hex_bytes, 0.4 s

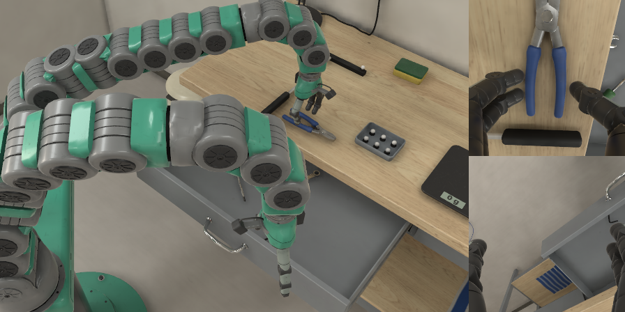R 91 871 509, 0 100 0, -24 0 97, 126, tips 0 -75 146, 12 74 147, -12 74 147. L 223 1036 1071, 3 100 1, -67 2 -75, 48, tips 0 33 145, 12 -32 146, -12 -32 147. Camera 1236, 1 75 66, 100 -2 0

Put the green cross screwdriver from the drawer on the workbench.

8037F9800800800800000800800800800800800800800800707A2269E7DC7849548458008437FE8007C17FE8007B67FE
